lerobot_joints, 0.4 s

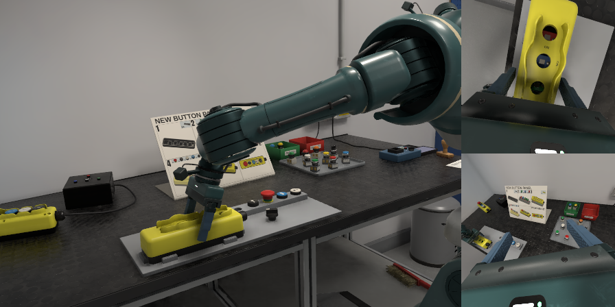R joints 23 73 13 137 -102 70 26, 428 -273 435, 82 35 -44, 39 -92 -1, 110. L joints 62 57 -81 90 -125 84 119, 477 406 51, 6 35 -93, 99 -15 0, 86. Torso joints 439. Base. Camera -307 857 459, 78 -58 -24, -60 -79 -7
{"right_j1.pos": 23.4, "right_j2.pos": 72.5, "right_j3.pos": 13.4, "right_j4.pos": 136.6, "right_j5.pos": -102.0, "right_j6.pos": 69.9, "right_j7.pos": 26.3, "right_grip.pos": 100, "left_j1.pos": 61.6, "left_j2.pos": 56.7, "left_j3.pos": -81.3, "left_j4.pos": 89.8, "left_j5.pos": -124.7, "left_j6.pos": 84.5, "left_j7.pos": 118.7, "left_grip.pos": 78, "t1.pos": 439.4, "forward.pos": 0.0, "left.pos": 0.0, "turn_left.pos": 0.0}

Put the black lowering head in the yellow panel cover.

{"right_j1.pos": 23.3, "right_j2.pos": 72.5, "right_j3.pos": 13.4, "right_j4.pos": 136.6, "right_j5.pos": -102.0, "right_j6.pos": 69.9, "right_j7.pos": 26.3, "right_grip.pos": 100, "left_j1.pos": 66.5, "left_j2.pos": 59.1, "left_j3.pos": -78.3, "left_j4.pos": 94.5, "left_j5.pos": -121.2, "left_j6.pos": 92.0, "left_j7.pos": 117.2, "left_grip.pos": 78, "t1.pos": 439.3, "forward.pos": 0.2, "left.pos": 0.0, "turn_left.pos": 0.0}
